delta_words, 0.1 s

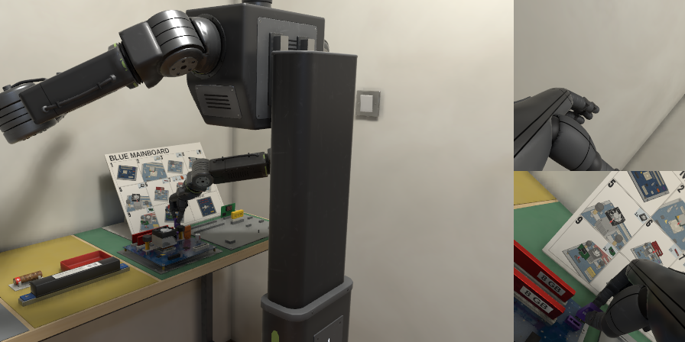R -248 460 1410, -6 100 5, -74 -8 67, 0, tips 13 32 104, 14 46 105, 5 38 53, -8 35 47, -18 35 43. L -447 25 1314, 74 -17 65, 67 27 -69, 81, tips 13 10 103, 18 -89 104, 3 -89 105, -11 -90 102, -24 -88 86. Base. Camera 1330, 0 21 98, 100 -2 0

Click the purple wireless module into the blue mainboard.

R left 1 down 5 near 2 tipaway 0t502512496i502490496m500500500r500499501l500500500 L right 0 tipaway 0 B500500500
